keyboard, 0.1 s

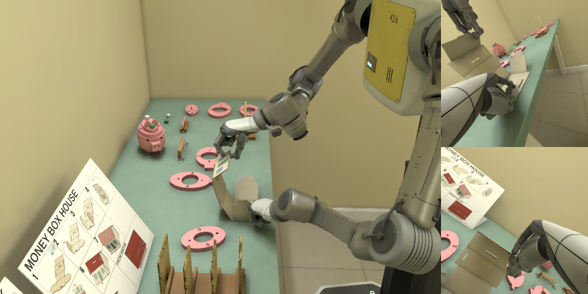R 2 667 1194, -33 94 3, -94 -33 7, 0, tips 18 40 124, 20 58 123, 7 49 68, -11 47 60. L 115 850 1072, -4 98 20, 63 18 -75, 0, tips 27 -85 102, 31 -118 131, 6 -44 69, -11 -40 63. Base. Camera 1606, -1 47 88, 100 2 0

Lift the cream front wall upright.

R> a8 f1 k1 l1
